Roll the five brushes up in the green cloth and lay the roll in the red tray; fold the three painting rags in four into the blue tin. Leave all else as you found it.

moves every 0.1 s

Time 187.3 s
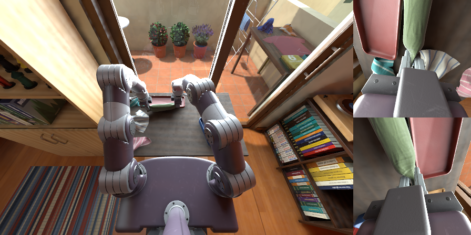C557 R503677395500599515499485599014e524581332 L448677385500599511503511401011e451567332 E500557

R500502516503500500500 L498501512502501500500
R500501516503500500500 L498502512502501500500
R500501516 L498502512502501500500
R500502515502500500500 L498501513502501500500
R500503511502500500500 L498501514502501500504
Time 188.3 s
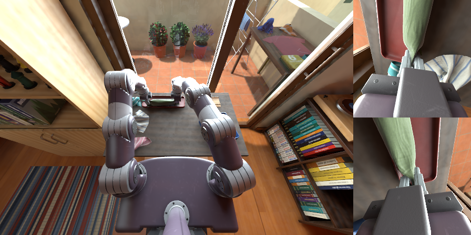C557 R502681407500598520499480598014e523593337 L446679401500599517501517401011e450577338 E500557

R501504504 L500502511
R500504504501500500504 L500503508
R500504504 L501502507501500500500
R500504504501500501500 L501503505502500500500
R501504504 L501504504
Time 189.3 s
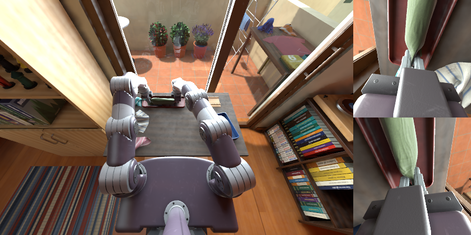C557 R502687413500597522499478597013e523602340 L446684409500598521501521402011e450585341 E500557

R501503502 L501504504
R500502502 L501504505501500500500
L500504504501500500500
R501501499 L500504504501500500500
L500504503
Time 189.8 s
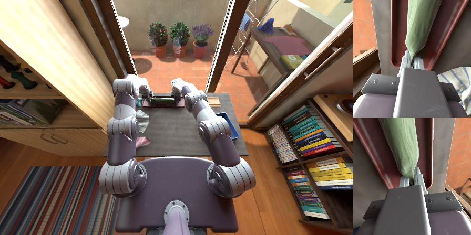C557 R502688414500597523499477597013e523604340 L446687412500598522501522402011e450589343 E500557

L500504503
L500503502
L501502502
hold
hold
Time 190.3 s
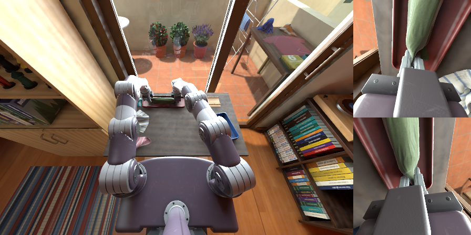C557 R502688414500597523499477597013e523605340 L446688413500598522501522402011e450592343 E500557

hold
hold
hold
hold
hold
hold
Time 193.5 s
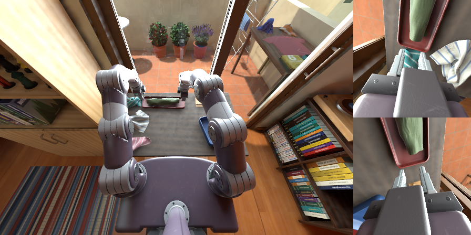C557 R514668405500597523499477597036e530578333 L436668406500598522501522402036e445574336 E500557

R501499499
hold
hold
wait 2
L501498499
hold
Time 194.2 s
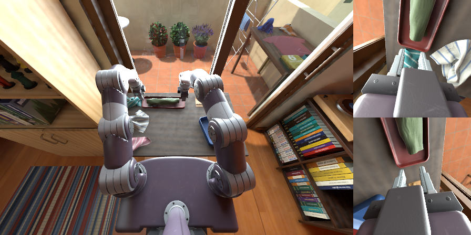C557 R514668405500597523499477597036e530578333 L436668406500598522501522402036e445573336 E500557

hold
L501499499
hold
R500498497500500500540 L501498497500499500540
R497495490499500501540 L500494490499494499540
R493491483498500503540 L500490482498488498540
R491489479497499504517 L499487477497485498528
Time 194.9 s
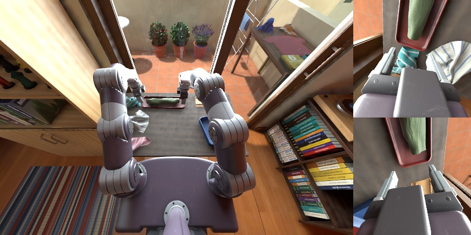C557 R512666401498598521500479598091e530575331 L436667403500598521509521403076e445570334 E500557

R491490478497499503500 L499487475497484498500
R491490479497500503500 L499487476497484498500
R491490479496500503500 L500488477496484497500
R491490479496499503500 L500488477496484497500
R491490479496499503500 L499488476496484497500
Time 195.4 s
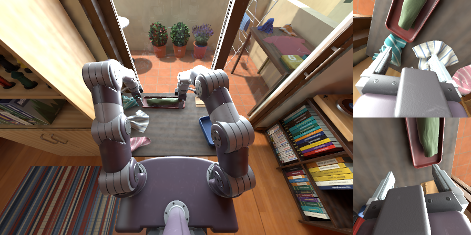C557 R507661391493599516499484599094e530567326 L436660391499599515538515409094e445561327 E500557

R491489478497500504500 L499487476497485498500
R491489478497500504500 L499487477497485498500
R491490479496499503500 L499488477497484497500
R490491481496499503500 L499489477496484497500
R488493482497500503500 L498492477497484498500
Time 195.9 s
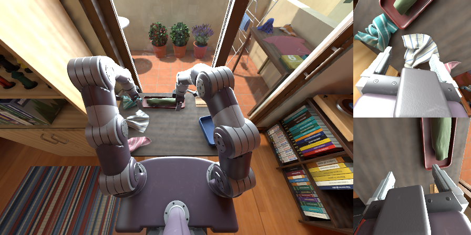C557 R502657380487599510499490600094e529561321 L435654379500600510563508423094e445553320 E500557

R486494483498500504500 L496493477498484499500
R485495484498500504500 L494495477498483499500
R485495485498500504500 L494495477498483499500
R485496485498499503500 L494496478498483499500
R485495485498499503500 L494495478498484499500
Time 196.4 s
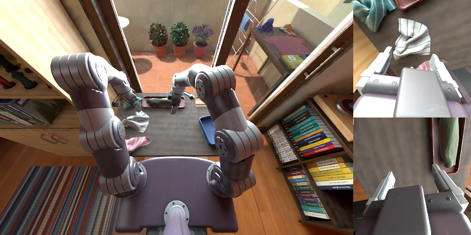C557 R494654372481598506500494600094e528558317 L432652368499600506584504446094e444547314 E500557

R485496485498500504500 L493496478498484499500
R484495485498500504500 L494496477498483499500
R485495485498500504500 L494496477498483500500
R485495485498500504500 L494495477498483500500
R485496485498500504500 L494495478498483499500
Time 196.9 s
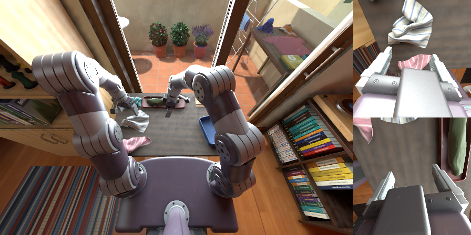C557 R486652365474597503500497600094e526556313 L429650357499600503596502474094e443543307 E500557

R485496485499500503500 L494496478498483499500
R486496486499500503500 L495496479498485499500
R488496488498500503500 L496497481498487499500
R492497491 L498497487499491500500
R496498495499500502500 L499498493499495500500
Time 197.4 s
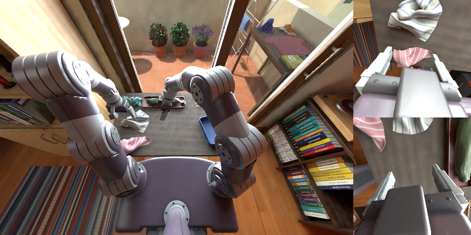C557 R479651359470595500500500600094e524555311 L426649347500600501600500499094e442540302 E500557

L500498497499498500500
R501499499
hold
hold
B500504500
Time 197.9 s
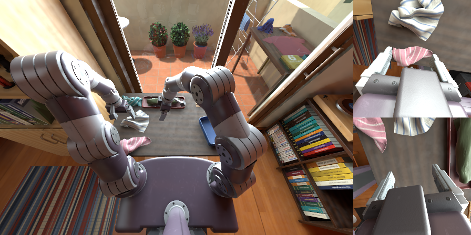C557 R478651358469595500500500600094e524555310 L426648347500600500600500500094e442540302 E500557

B499517500
B499533501
B499544501
R493500499 B498546501
B498538501
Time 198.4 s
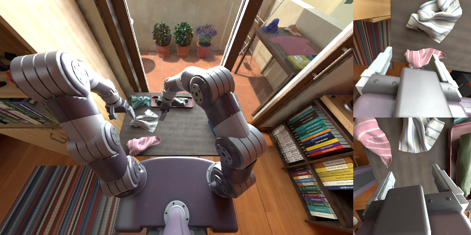C557 R479651358469595500500500600094e528555310 L426649347501600500600499500094e446540302 E500557

B499522500
hold
hold
hold
hold
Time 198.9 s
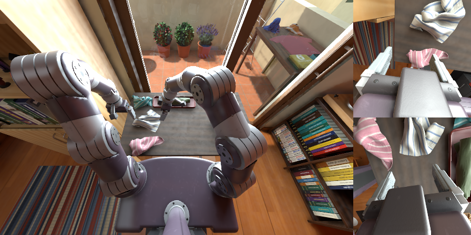C557 R478651358468595500500500600094e523555310 L425648347500600500600500500094e441540301 E500557

hold
hold
hold
hold
R502502499499507499494 L495494494500503500500
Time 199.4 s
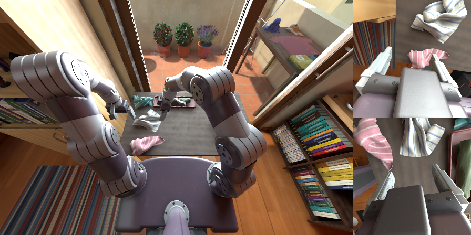C557 R478651358469595500501500600094e524555310 L425648346500600500600500500094e442540302 E500557

R501504498497513497500 L487490489500506500500
R501505498497516496494 L484487486500508500500
R502505498497516496500 L485487486500508501500
R502505498497516496494 L487488487500507501500
R502505498497516497500 L489490489500506501500
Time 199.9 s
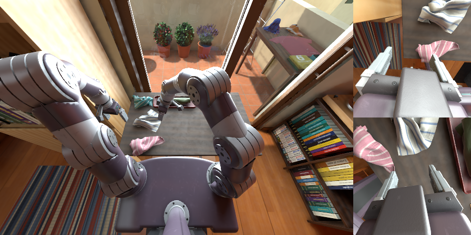C557 R479654358476597502530505595078e522555311 L418642340500600500599500487094e441538295 E500557

R502506499497516497494 L492493492500505500500
R502506498497516496500 L496495496
R502505498497515496494 L499497498
R503505498497515496500 L500498499500500501500
R503506498497516497494 L501499499
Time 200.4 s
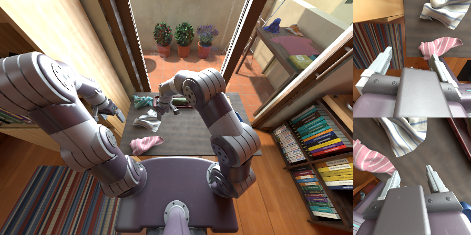C557 R479657357483599503556507583059e520557311 L416641339500600500599500483094e440537293 E500557

R502505498497516497500
R502505498497516496494
R502505497497516496500
R501506497497516497494
R500506497497516497500
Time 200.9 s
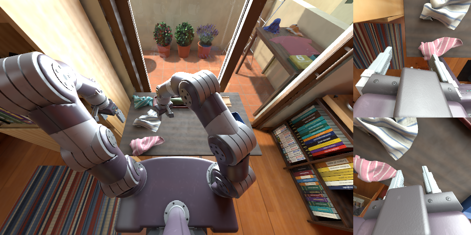C557 R480661357490599501578507562048e517559312 L416641339500600500599500483094e440537293 E500557

R497507496498517497494
R493508496499518498500
R490509495499518498500
R489510495499518499500
R489510495499518499500
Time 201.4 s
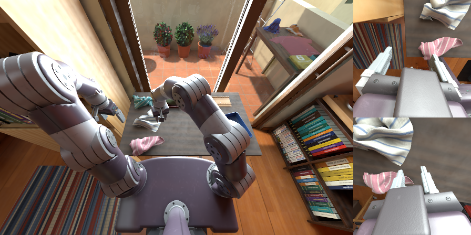C557 R475666355494600501594505534042e512563313 L416641339500600500599500483094e441537293 E500557

R490509495500518499500
R490509495500518498497
R489509495500518499500
R489510495499519499500
R489509495499519499500
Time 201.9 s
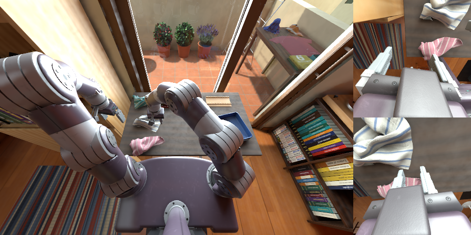C557 R469671353497600501600503500039e507568314 L416641339500600500599500483094e441537293 E500557

R489509495499518499500
R489509495500517499500
R490509495500516498500
R491508495500515499500
R494505496500511500500
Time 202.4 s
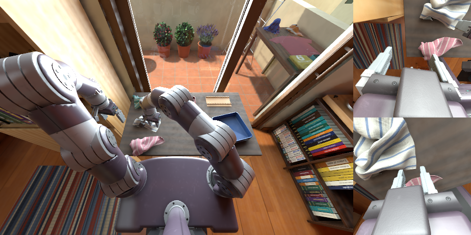C557 R463676350500600500596500471039e501573313 L416641339500600500599500483094e441537293 E500557

R497502498500506500500
hold
hold
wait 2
R500506499500501500500
R498513500500502500500
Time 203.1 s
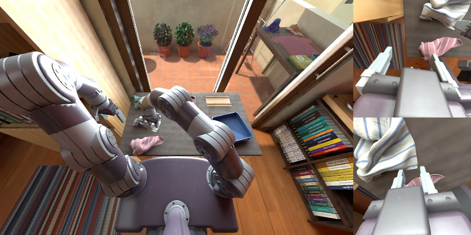C557 R463677350500600500595500468039e500575314 L416641339500600500599500483094e441537293 E500557

R497517500500502500500
R497516500500502500500
R498516499500503500500
R498514500
R499511500
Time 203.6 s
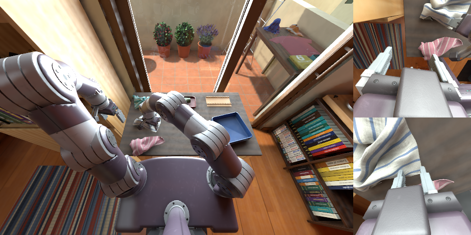C557 R461686351501600500593499464039e498582316 L416641339500600500599500483094e441537293 E500557

R500508499500501501500
R500505499
R501504499
R501503499
R501503499
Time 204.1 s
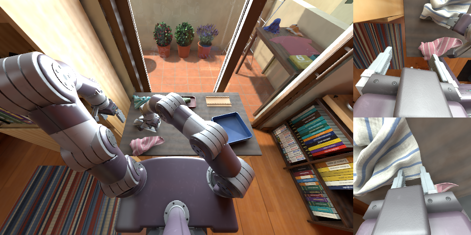C557 R461690351500600500593500463039e497585316 L416641339500600500599500483094e441537293 E500557

R501503499
R501503499
hold
hold
hold
R501503499500500500497
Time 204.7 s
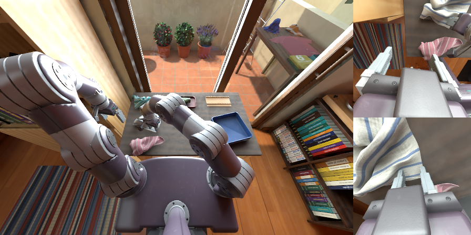C557 R460690351500600500593500463039e497585317 L416641339500600500599500483094e440537294 E500557

hold
R502503499500500499497
hold
R502503499500500500497
hold
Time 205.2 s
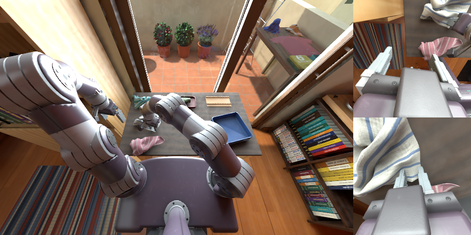C557 R460690351500600500593500463030e497585317 L416641339500600500599500483094e441537294 E500557

R502503498500500500497 L501499499
hold
R502503498500500499497
hold
R502503499500500500497
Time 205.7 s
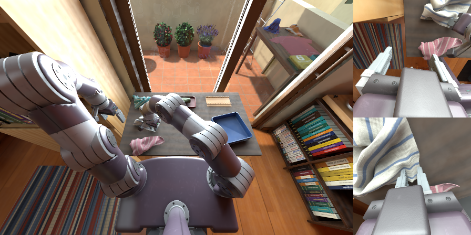C557 R460690351500600500593500463025e497585317 L416641339500600500599500483094e441537293 E500557

hold
R502503498500500500497
hold
R502503498499499499497
hold
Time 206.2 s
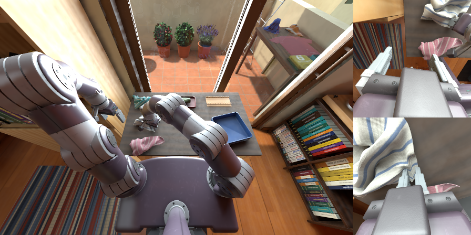C557 R460690351500600500593500463018e497585317 L416641339500600500599500483094e440537293 E500557

R502503498500500500497
hold
R502503498500500500497
hold
R502503499500500499497
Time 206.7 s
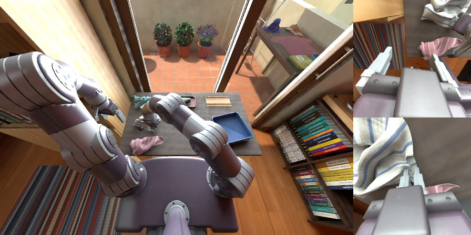C557 R460690351500600500593501463013e497585317 L416641339500600500599500483094e440537293 E500557

hold
R502503498500500500497
hold
R502503498499500500497
hold
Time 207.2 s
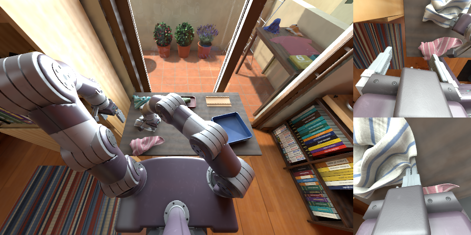C557 R460690351500600500593501463002e497585317 L416641339500600500599500483094e441537293 E500557

hold
R502503498500500499500
hold
R502503498500500500508
hold
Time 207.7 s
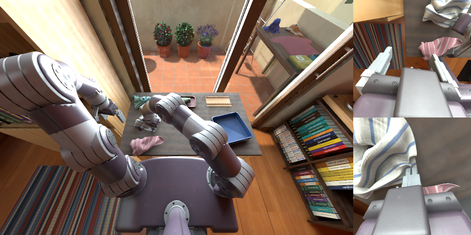C557 R460690351500600500593500463003e497585317 L416641339500600500599500483094e441537293 E500557

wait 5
R502503498500500499504
hold
hold
hold
hold
R504500498499499500500 L501499499500500500494
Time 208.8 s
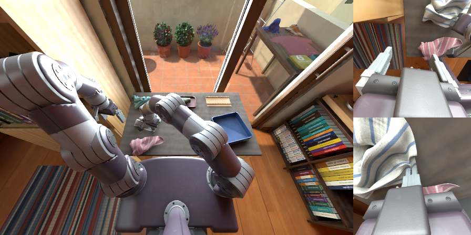C557 R460690351500600501593500463002e497585316 L416641339500600500599500483094e441537293 E500557

R507497498
R508494499500499500500
R507491500500498500500 L501499499500500500494
R508491500500497500500
R510493499500496500500 L501499499500500500494
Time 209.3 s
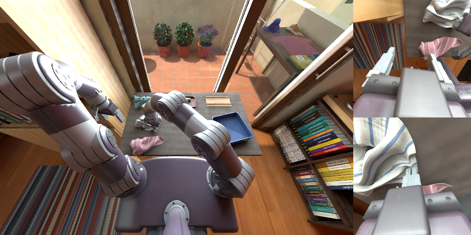C557 R464687351500600500594500466002e499581316 L416641339500600500599500483082e441537293 E500557

R515495499500494500500 L503499500500501500500
R520496499500492500500 L505500501500503500494
R524498500500491500500 L509502503500506500500
R525499500500490500500 L513504506500510500494
R526499500500489499500 L516506508501512500500
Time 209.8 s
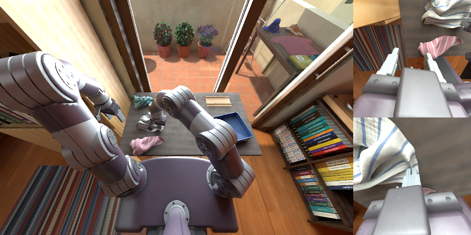C557 R474686351499600500598500480002e504577317 L419642340500600500597500475064e441537295 E500557

R526499500500489499500 L517507509501513500494
R526499500500489500500 L518507508500514500500
R526499499500489500500 L518506509500514500494
R526499500500489500500 L519506509500514500500
R526500500500489499500 L519506509501514500494
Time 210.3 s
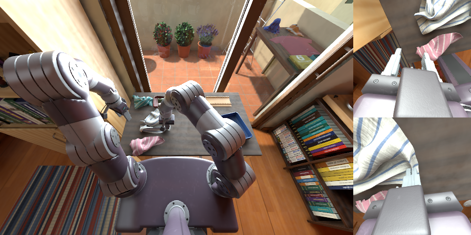C557 R487686352500600500600500500002e511573319 L428646346500600500588500452052e444539299 E500557

R525499500500490500500 L518506509501514500500
R526499499500490500500 L518506509500513500494
R526499500500489500500 L518506509500513500500
R526499500500489500500 L519507509500514500500
R526499500500489499500 L519507508501514500500
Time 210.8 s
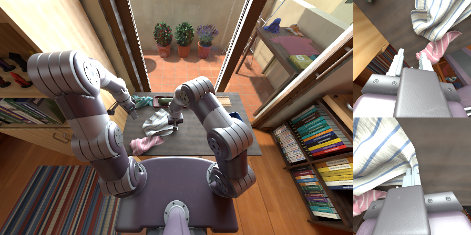C557 R500686352499600500598501520002e519570320 L437650351500600500573500431040e447541305 E500557

R526499500500489499500 L518506508501514500500
R525499500500489500500 L517506509500514500500
R525500500500489500500 L518506510500514499500
R526500500500489500500 L518506509500514499500
R526499500501489500500 L518506509501513500500
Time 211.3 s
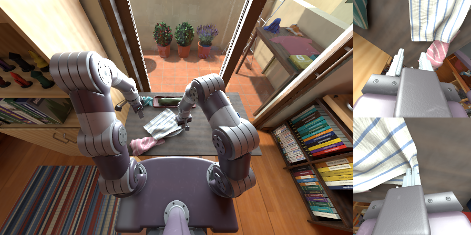C557 R513686353500600500592500539002e526568322 L446654356500600500553500415040e450544310 E500557

R526499499501489500500 L518506509501513500500
R525499499500490499500 L518506509501514500500
R523499499500491499500 L518507509500514500500
R520499500500491500500 L518507509500514500500
R514499500500494500500 L516506508500513500500
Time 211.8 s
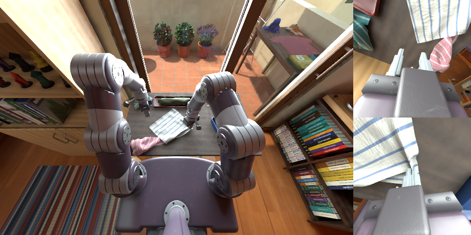C557 R525686353500600500583500555002e534566323 L455658361500600500530500405040e455548315 E500557

R509499499500497500500 L514505506501511500500
R504499499500498499500 L510503504501507499500
L505501502500504499500
hold
hold
